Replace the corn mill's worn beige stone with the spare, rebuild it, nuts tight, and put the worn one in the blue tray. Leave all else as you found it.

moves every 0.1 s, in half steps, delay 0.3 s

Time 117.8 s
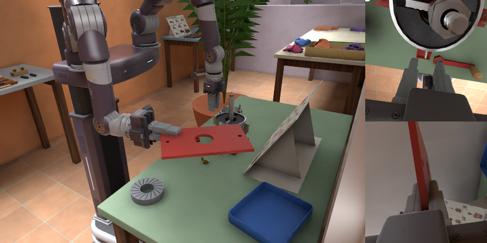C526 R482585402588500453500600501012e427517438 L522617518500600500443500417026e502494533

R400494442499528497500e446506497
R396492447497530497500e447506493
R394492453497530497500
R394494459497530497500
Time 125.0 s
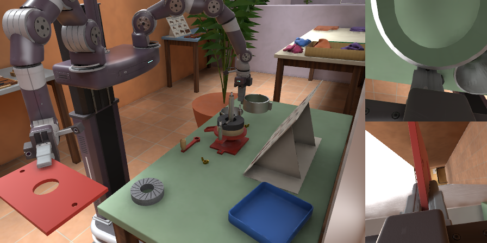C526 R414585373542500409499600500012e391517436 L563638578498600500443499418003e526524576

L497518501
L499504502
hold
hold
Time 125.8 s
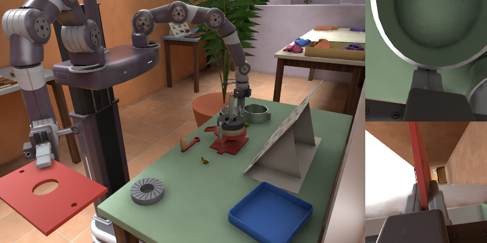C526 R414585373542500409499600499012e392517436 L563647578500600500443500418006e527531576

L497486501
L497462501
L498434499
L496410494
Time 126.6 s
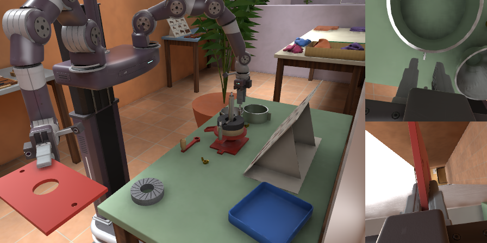C526 R414585374542500409499600499012e391517436 L563630576501600500443501418042e525514575

L466442411499520502500
L465444409499520502500
L465444410499520502500
L465444410499520502500
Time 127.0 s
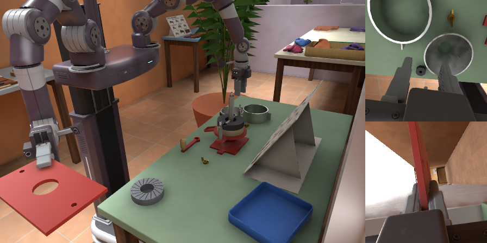C526 R414585373542500409499600500012e392517436 L556613556501600500431501427042e519499564

L465444409499522502500
L465444409497522501500
L465444409497520501500
L465444409499520502500
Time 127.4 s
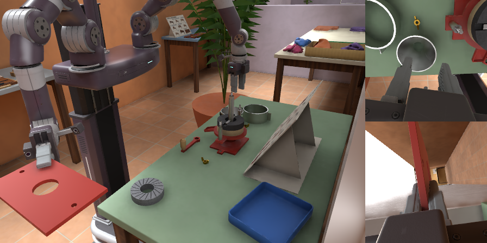C526 R414585373542500409499600500012e392517436 L549602537501600501421501439042e511489552

L465446409499520502500
L465450409499520502500
L471472423497518501500
L481510453497512501500
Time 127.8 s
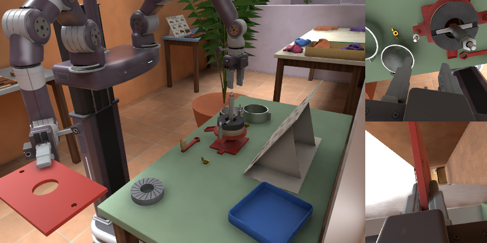C526 R414585373542500409499600500012e392517436 L543591519501600501414501449042e502483542

L490526479
L498518495499502502500
hold
hold
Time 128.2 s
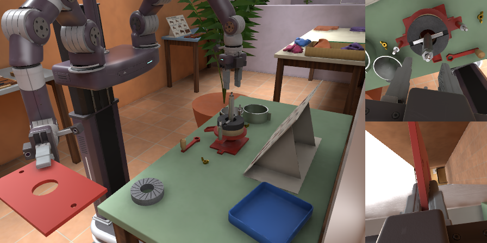C526 R414585373542500409499600500012e392517436 L538591507500600500410501457042e499484536

hold
hold
L499512502
L501528504
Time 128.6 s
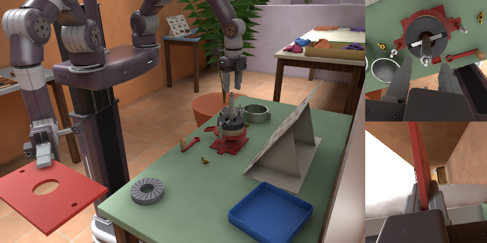C526 R414585373542500409499600499012e392517436 L538592507500600500410500457042e499485536

L501536504
L501534504
L499532504
L499532504
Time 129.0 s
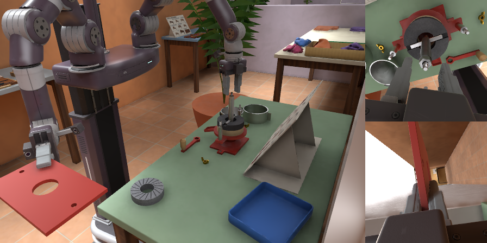C526 R414585373542500409499600500012e392517436 L539597507500600500410500457042e501488535

L499532504
L499526504
L499514504
hold
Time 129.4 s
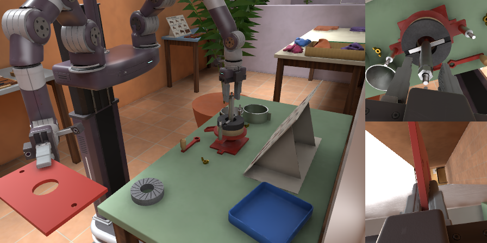C526 R414585373542500409499600500012e392517436 L539604507500600501410500457042e503493533

hold
L499498502498500499460
L499498502498500499460
L499498504500500500467
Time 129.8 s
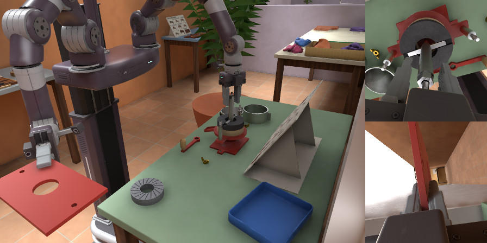C526 R414585373542500409499600500012e392517436 L538606507500600500410500457042e504494533

hold
hold
hold
L499484504
L499468502
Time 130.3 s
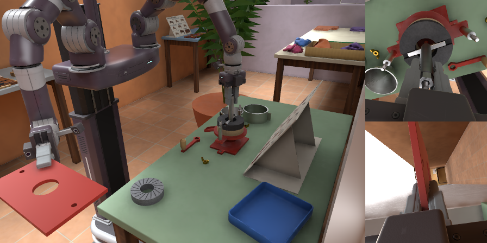C526 R414585373542500409499600500012e392517436 L538606507500600500410500457021e504494533

L499450502
L499436504
L499424504
L501418504
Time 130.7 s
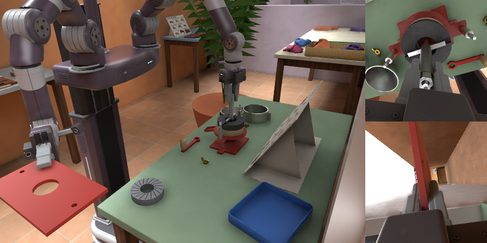C526 R414585373542500409499600500012e391517436 L539601507500600500410500457021e502490534

L499418504
L499418502
L499428502
L501438504
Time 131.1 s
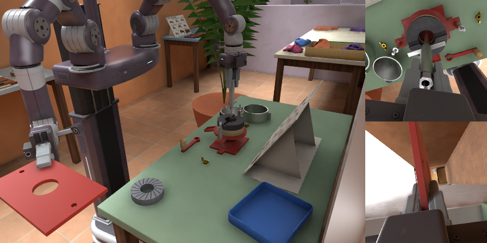C526 R414585373542500409499600499012e392517436 L538584507500600500410500457021e497481538

L509450510
L519466518
L536510530
L551556540
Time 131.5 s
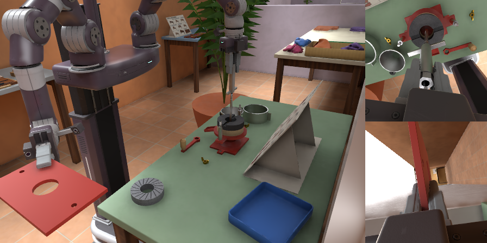C526 R414585373542500409499600500012e392517436 L540570508500600500410500457021e493475541

L558578545
L558582545
L558582547
L556582546
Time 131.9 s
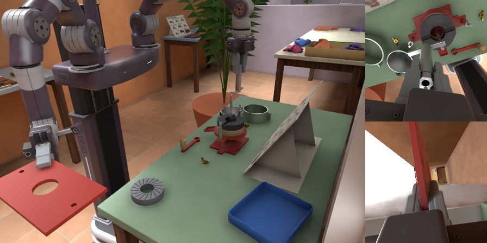C526 R414585373542500409499600500012e392517436 L551582516499600500410499457021e501482543

L556580544
L556584546
L556586544
L553586541
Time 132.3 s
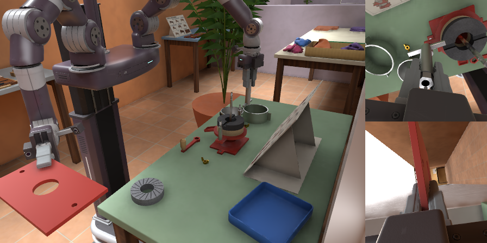C526 R414585373542500409499600500012e391517436 L561598524499600500410499457021e513496545

L543590535
L530596528
L517582517
L505566508
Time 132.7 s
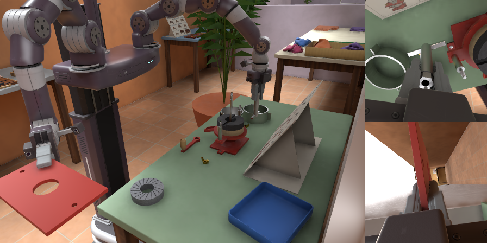C526 R414585373542500409499600500012e391517436 L572617532499600500410499457021e522516549

L501548504
L499532502
L499516502500500500500
L499504502
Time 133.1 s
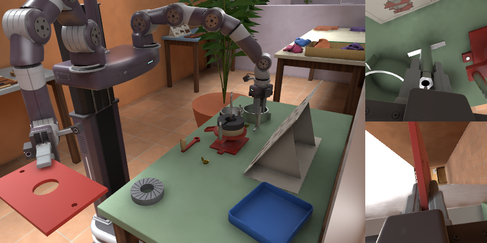C526 R414585373542500409499600500012e391517436 L575633534499600500410500457021e524531549

hold
hold
hold
L499500504500500500521
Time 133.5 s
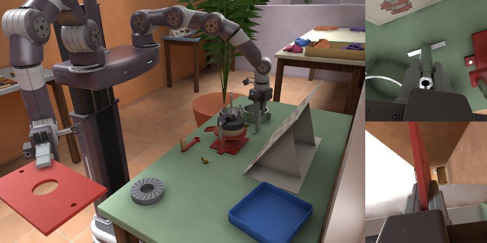C526 R414585373542500409499600499012e391517436 L575634534499600500410499457021e524534549

hold
hold
hold
L497494501
L497474501
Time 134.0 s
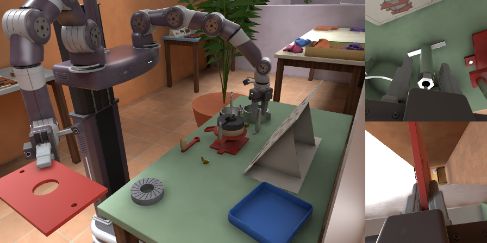C526 R414585373542500409499600500012e391517436 L575635534499600501410499457042e524534549

L499448502
L495418502
L489398500500502500503
L474394490501508498500
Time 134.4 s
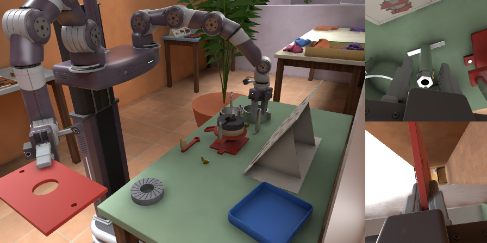C526 R414585373542500409499600500012e391517436 L575631534499600501410500457042e524528549

L457398482501514496500
L439412474502518494500
L427420467503520492500
L421426465503522492500
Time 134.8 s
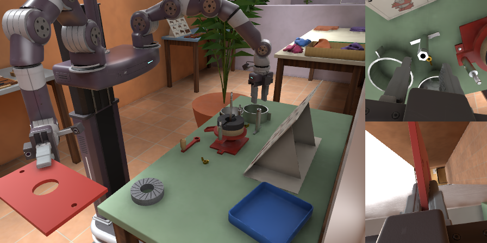C526 R414585373542500409499600499012e391517436 L571611532502600501408502461045e519506548

L421428467503524492500
L421430467502524494500
L421428465502524494500
L420428462503524492500
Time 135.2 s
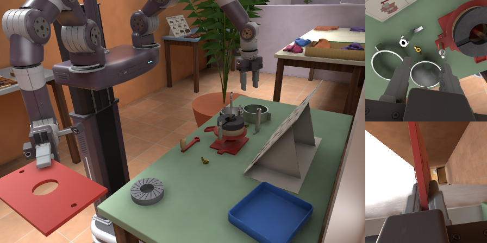C526 R414585373542500409499600500012e392517436 L556594524509600502403509475045e505486545

L419434464501524492500
L414458460500524494500
L418492462500524494500
L443544475499518496500
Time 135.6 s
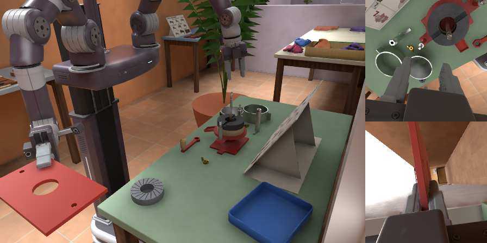C526 R414585373542500409499600500012e392517436 L540579516516599501402516493045e488472544

L470588489499510497500
L488610498
L497612501
L499614504
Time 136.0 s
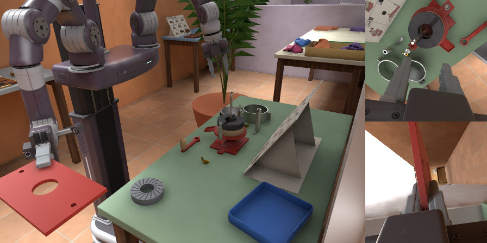C526 R414585373542500409499600500012e392517436 L526582509521598499402521507045e484473539

L497608503e537582462
L497586503
L497566503
L499536504
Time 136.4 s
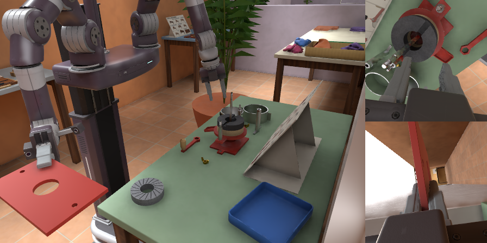C526 R414585373542500409499600500012e392517436 L525606508521598499402521508045e492490530

hold
hold
hold
L508510503
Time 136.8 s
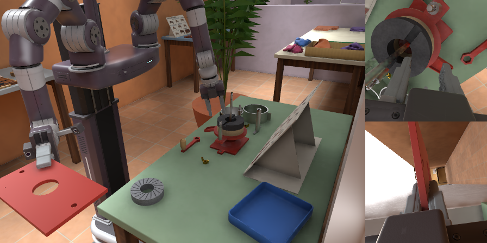C526 R414585373542500409499600500012e392517436 L525618508521598499402521508045e493498528

L516522502
L519528501
L517530500
L508530501
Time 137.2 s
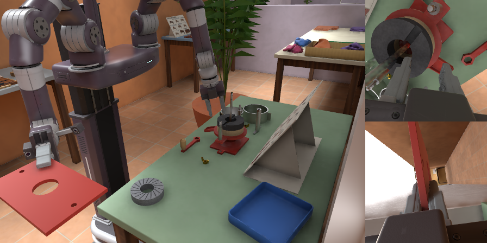C526 R414585373542500409499600500012e392517436 L526620508521598498403521508045e495500528

L501524503
L499512504
hold
hold
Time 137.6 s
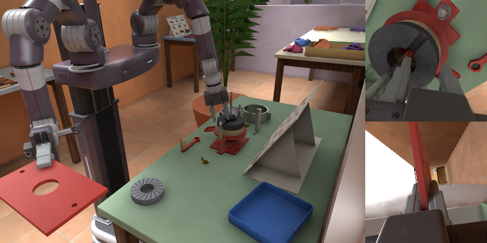C526 R414585373542500409499600500012e392517436 L529626508520598499402521508045e497506527

L499498502500500500497
hold
L499500504500500500497
hold
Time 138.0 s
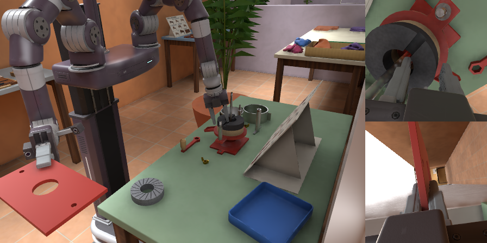C526 R414585373542500409499600499012e392517436 L529627508521598498403521508042e497507527

L499498504500500500497
hold
L499498504498500499497
hold
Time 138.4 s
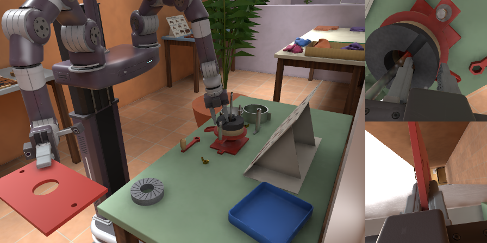C526 R414585373542500409499600500012e392517436 L529627508521598499403521508038e497507527

hold
L499498504500500500500
hold
hold
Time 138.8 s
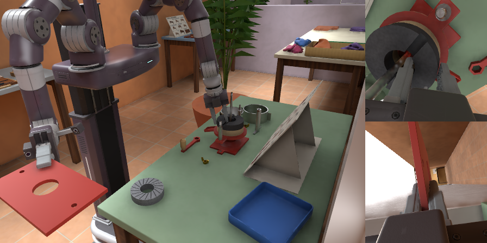C526 R414585373542500409499600500012e392517436 L529627508521598498403521508038e497507527

L499486502
L497472503
L496454501
L491436501
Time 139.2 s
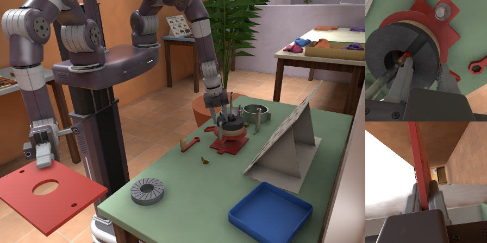C526 R414585373542500409499600500012e392517436 L528627508520598498402520508038e497506527

L493414502
L497398501
L499392502
L501394503
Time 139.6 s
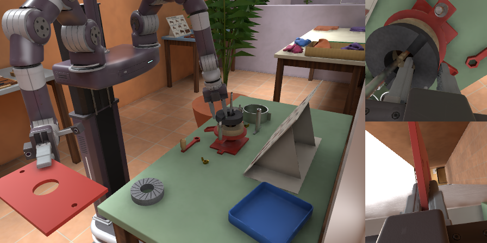C526 R414585373542500409499600499012e391517436 L527617508520598498402520508038e495494529

L502410501
L501432503500500500497
L505442510
L511450523498498499500
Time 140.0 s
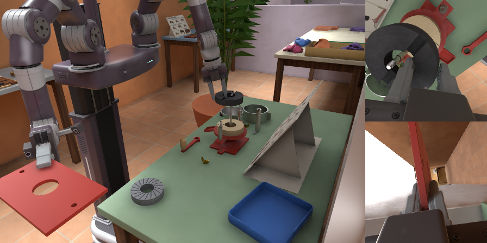C526 R414585373542500409499600499012e392517436 L527595508520598498402521508038e489478534

L524480551499492497500
L534512581501488498500
L540532595501488498497
L540538595501488498500
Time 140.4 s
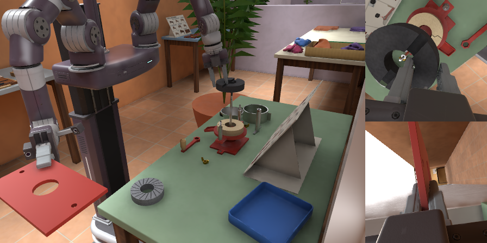C526 R414585373542500409499600500012e392517436 L529585513520598498402520506038e487472540

L540540595501488498500
L539540597501488498500
L540538595501486498500
L540538594501486498500
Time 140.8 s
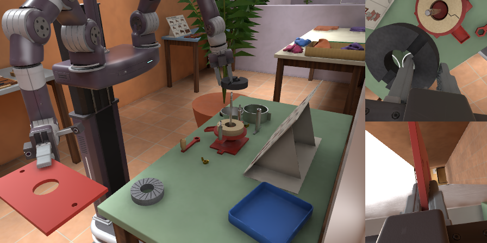C526 R414585373542500409499600499012e392517436 L537593531520598500402520498038e497477548

L542538596501488498500
L540538595501488498500
L540536594501488498500
L542538596501486496500
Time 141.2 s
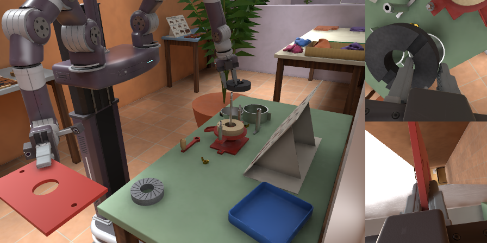C526 R414585373542500409499600500012e391517436 L545603551519598502403519489038e508484558

L543538597501486496500
L544538595501488498500
L544540595501488498500
L543544592501488498500
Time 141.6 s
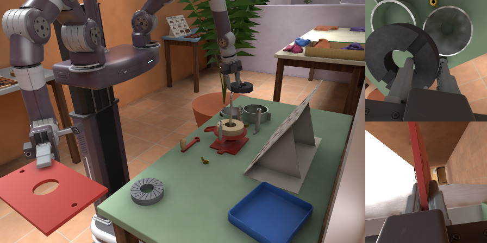C526 R414585373542500409499600500012e391517436 L553613570519598504404520479038e516493571

L539554585501488496500
L535566574499490496500
L526578558499492496500
L520586544
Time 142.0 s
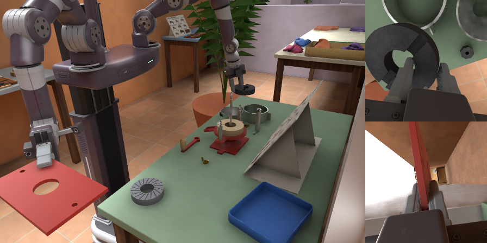C526 R414585374542500409499600499012e391517436 L562626591518598506407519470038e524506584

L512578526
L506560513501498496500
L502542505
L501528503
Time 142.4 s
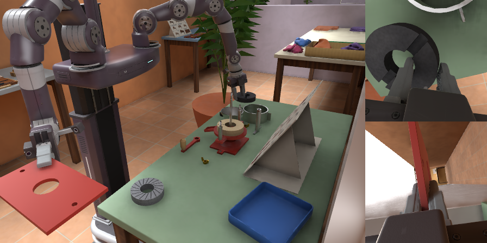C526 R414585374542500409499600499012e391517436 L566642600518598506408519467038e527524590

L501512503
L501502503
hold
hold
